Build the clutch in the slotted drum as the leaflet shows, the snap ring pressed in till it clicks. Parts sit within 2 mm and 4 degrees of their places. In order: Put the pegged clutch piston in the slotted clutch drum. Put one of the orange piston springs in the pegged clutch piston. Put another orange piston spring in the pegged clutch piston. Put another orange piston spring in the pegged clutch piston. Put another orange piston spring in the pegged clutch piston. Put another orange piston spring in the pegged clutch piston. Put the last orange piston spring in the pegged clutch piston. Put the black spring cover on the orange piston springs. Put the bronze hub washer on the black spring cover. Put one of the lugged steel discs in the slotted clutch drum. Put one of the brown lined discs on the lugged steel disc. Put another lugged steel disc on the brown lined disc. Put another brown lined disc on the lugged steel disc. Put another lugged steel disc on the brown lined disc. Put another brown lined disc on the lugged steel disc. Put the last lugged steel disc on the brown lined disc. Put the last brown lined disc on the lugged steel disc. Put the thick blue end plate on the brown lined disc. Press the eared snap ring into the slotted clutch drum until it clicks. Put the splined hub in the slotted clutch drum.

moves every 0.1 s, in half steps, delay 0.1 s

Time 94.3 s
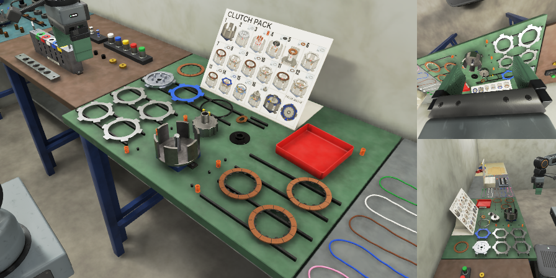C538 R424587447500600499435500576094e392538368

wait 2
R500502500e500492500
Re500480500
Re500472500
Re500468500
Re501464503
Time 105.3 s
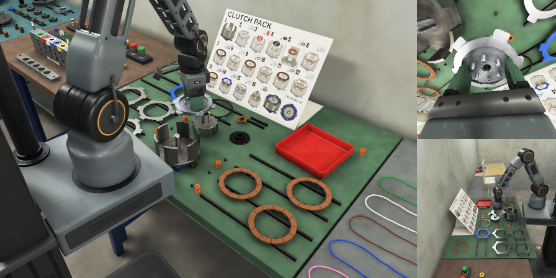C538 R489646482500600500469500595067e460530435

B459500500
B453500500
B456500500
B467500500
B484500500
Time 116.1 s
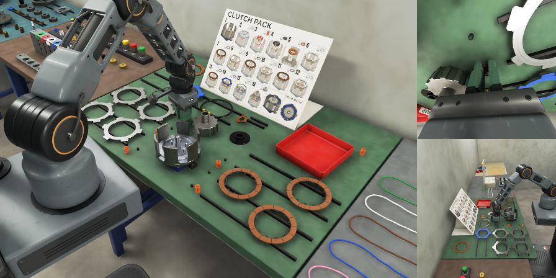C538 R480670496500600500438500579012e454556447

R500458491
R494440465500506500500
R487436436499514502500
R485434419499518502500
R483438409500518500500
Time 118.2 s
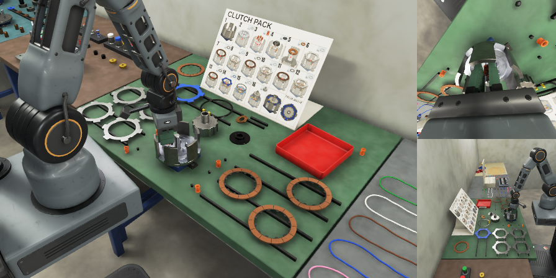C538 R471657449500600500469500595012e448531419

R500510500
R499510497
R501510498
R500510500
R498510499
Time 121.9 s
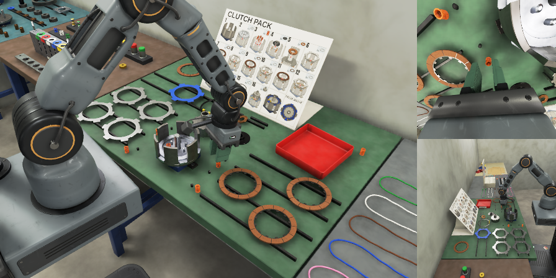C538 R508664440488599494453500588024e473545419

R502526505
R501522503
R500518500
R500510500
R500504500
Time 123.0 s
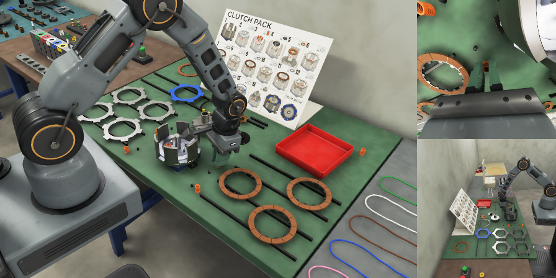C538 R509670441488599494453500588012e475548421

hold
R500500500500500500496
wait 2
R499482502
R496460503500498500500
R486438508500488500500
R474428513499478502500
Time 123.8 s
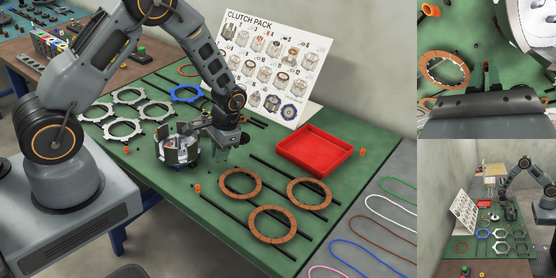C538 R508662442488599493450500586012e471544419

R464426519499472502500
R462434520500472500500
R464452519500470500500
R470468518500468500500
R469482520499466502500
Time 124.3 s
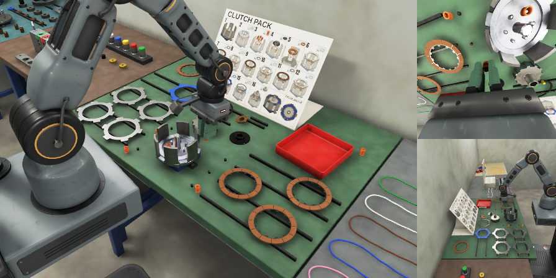C538 R499648447490599490431500572012e460535417

R465488522499464502500
R459494525500464500500
R456498526500466500500
R457498524500466500500
R460500524500464500500
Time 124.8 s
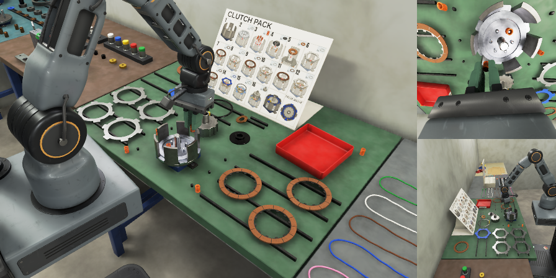C538 R488645453494599487410500544012e452532419

R465506522500464500500
R469514520500466500500
R475528516502478501500
R481538510502490501500
R490542506500496500500
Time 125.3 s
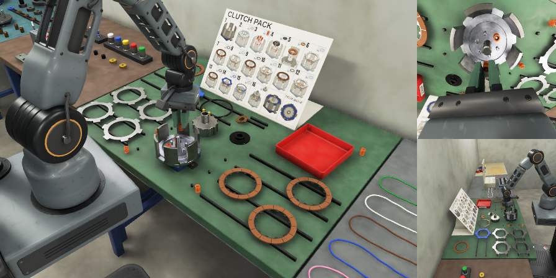C538 R481651458497599486402500521012e450534424

R496536503
R500520500
R500506500
hold
R500500500
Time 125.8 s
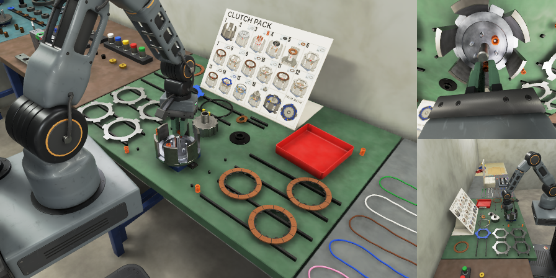C538 R480656458497599486402500520012e452536427

hold
R500506500
R500510500
R502510501
R502508501
R500508500
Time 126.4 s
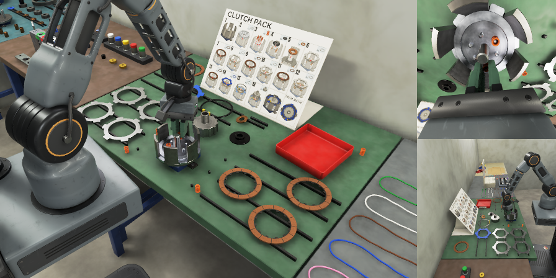C538 R480658458497599486402500520012e453537428

R500510500
R500510500
R500510500
R500510500
R500508500500500500510
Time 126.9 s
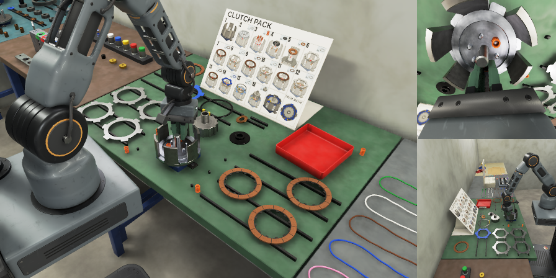C538 R480660458497599486402500520012e454539429

R500504500500500500506
R500502500
hold
hold
hold
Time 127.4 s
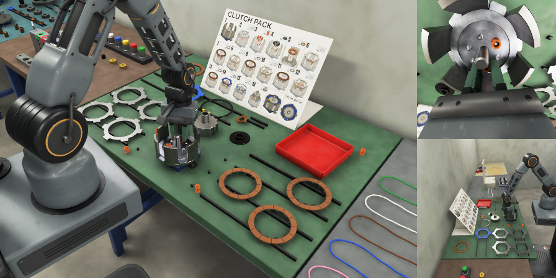C538 R480661458497599486402500520018e454539430

hold
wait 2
R500480500
R500458500500500500506
R497438501
R489432508500498500500
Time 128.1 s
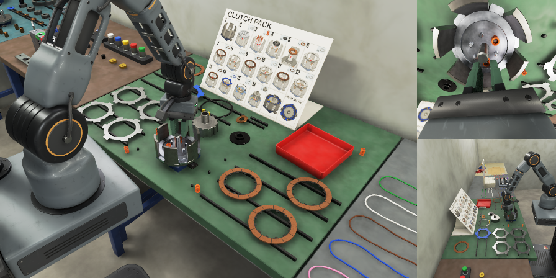C538 R480653458497599486402500520021e451535425

R468454526497486501500
R448486542497472501500
R437512552497464501500
R437526552497464501500
R446544546497472501500
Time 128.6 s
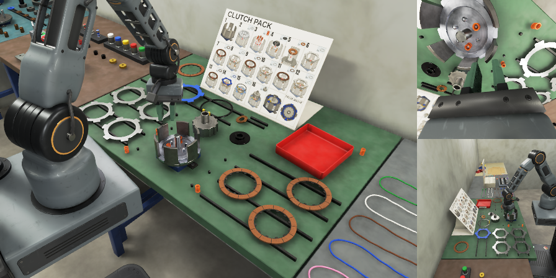C538 R467650469501599484400500497024e443534429

R457558538497480501500
R471554523499488502500
R483538514500492500500
R493520505
hold
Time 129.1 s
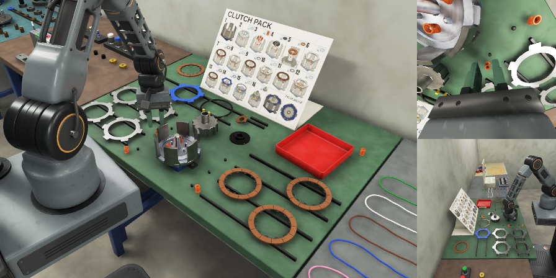C538 R460661475503598482401500486024e442541439

hold
hold
hold
R502512505
R502524508
R501528507
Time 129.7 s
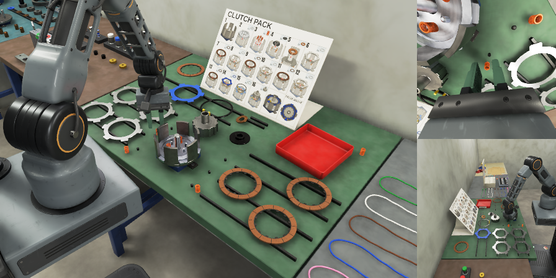C538 R460663475503598483401500486024e443543441

R500526504
R499522502
R502520501
hold
R501504498
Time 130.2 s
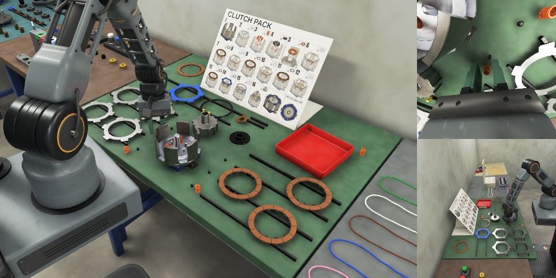C538 R461669476503598483401500486024e444547444

hold
R500500500500500500485
hold
hold
hold
hold
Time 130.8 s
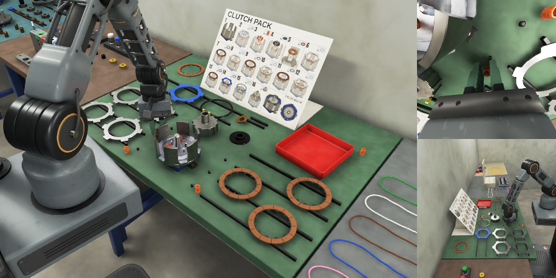C538 R461669476503598483401500486013e444547444

hold
R500500500500500500495
R500500500500500500504
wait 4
R501478498
R503454495500498500500
R513428480500490500500
R525416466500480500500
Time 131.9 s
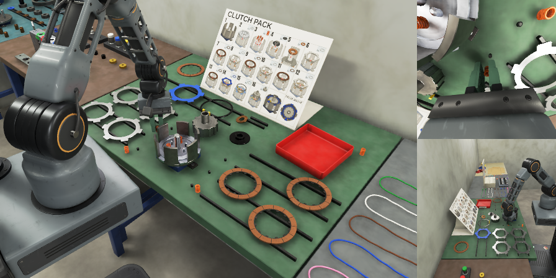C538 R461663475503598483401500484012e443541438

R534418459500472500500
R537432454499468502500
R540456451497466501500
R543476446498464499500
R548490442498462499500
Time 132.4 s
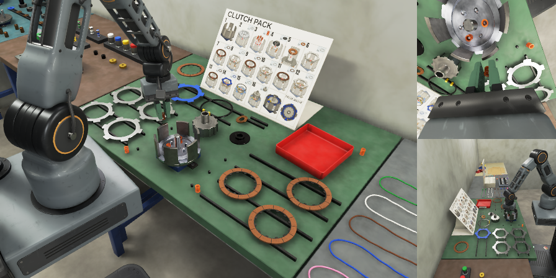C538 R469646465506599484408499461012e442531425

R549496440500462500500
R548502442501462498500
R544508444499462497500
R536524456498470499500
R526540469500480500500
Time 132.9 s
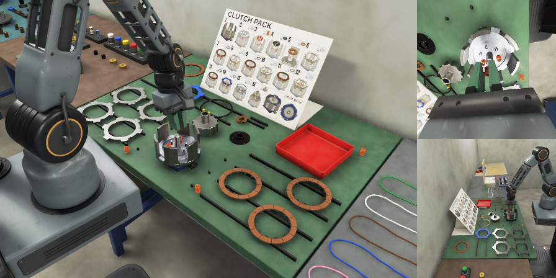C538 R481646450511599487426500432012e444528416

R514546483500490500500
R506540494
R500524500
hold
hold
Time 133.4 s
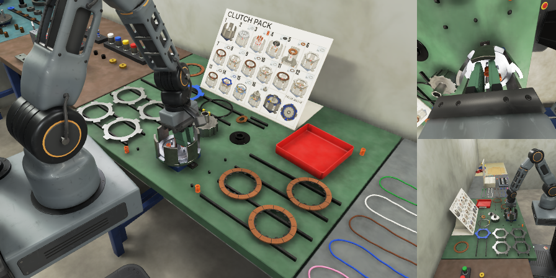C538 R485655446513599488433500426012e451532420

hold
hold
R502504501
R503508499
R503510499
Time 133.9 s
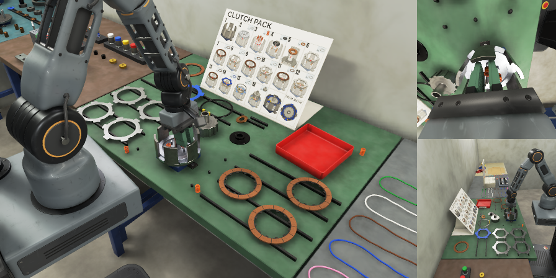C538 R485656446512599488433500426012e451533420

R500510500
R500510500
R500510500
R500510500
R500508500
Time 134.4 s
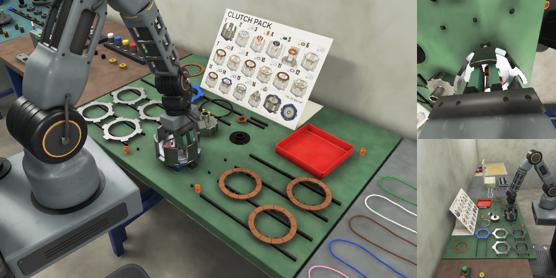C538 R485659445512599488433500426012e453534422

R500508500
R500508500500500500510
R500506500500500500506
hold
hold
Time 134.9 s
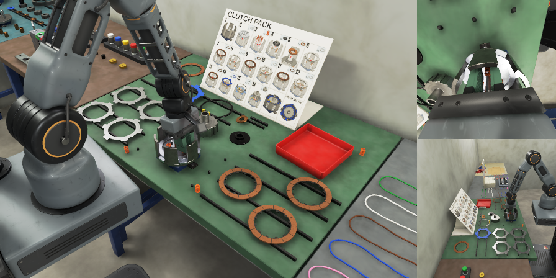C538 R485660446513599488433500426018e454535423

hold
hold
R500480500
R501460498
R500442496
R502438492500502500506
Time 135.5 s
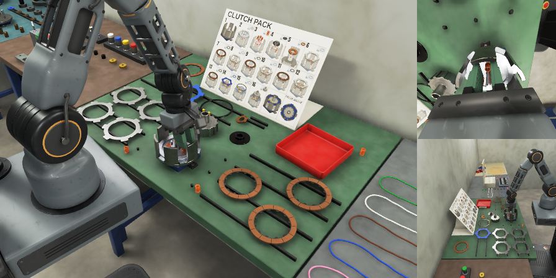C538 R485653445513599488433500426018e450531418

R506454481502512501500
R508478464504524505500
R512498452506532506500
R514508446506534506500
R514516444506534506500
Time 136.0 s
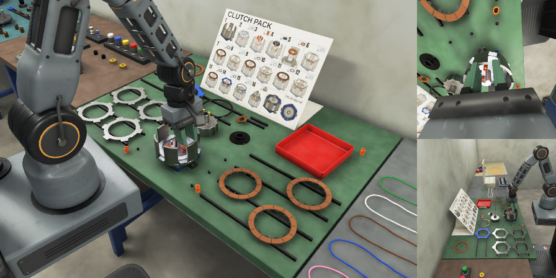C538 R488648436507599490419500441024e448527410

R515524442507536504500
R517532443507536504500
R515538442507534504500
R517540443508534502500
R516538445508534502500
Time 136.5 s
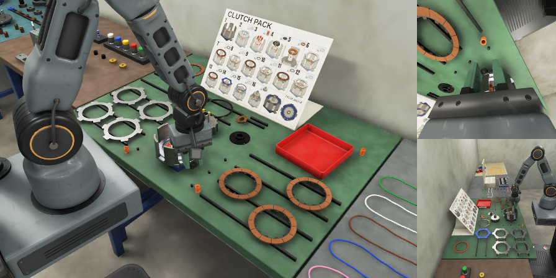C538 R491655422501600495406500467024e455529407

R513532455506528501500
R509524466504520500500
R504512484502510501500
R501504494
hold
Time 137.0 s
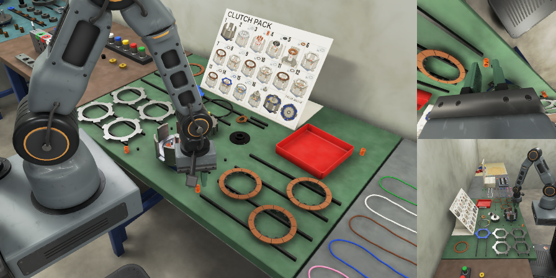C538 R494662413500600500401500485024e464533403

hold
R500510504
R501522510
R501528510500502500500
R502526505
R499522502
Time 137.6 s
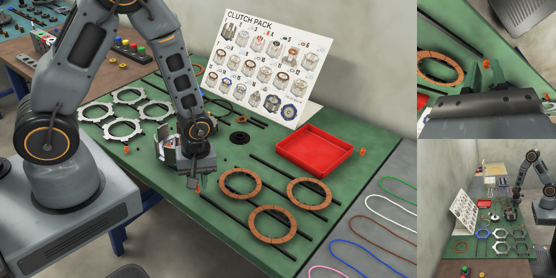C538 R494666415500600500401500486024e468536406

R502520501
hold
R500504500
hold
R500500500500500500484
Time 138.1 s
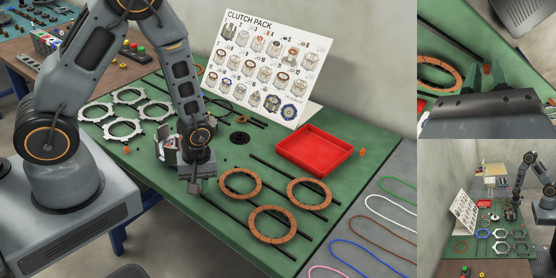C538 R494669415500600500401500486024e470538406

hold
hold
hold
hold
hold
hold
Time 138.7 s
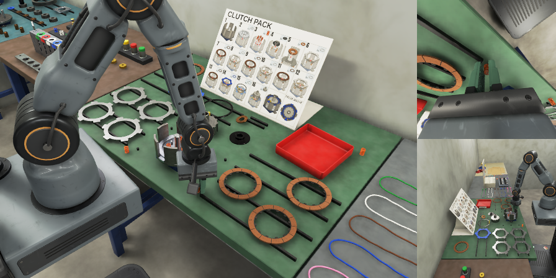C538 R494669415500600500401500486012e470538406

R500500500500500500496
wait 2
R499480502
R494458506
R482438524500508500500
R471430546500516500500
R464426562500522500500
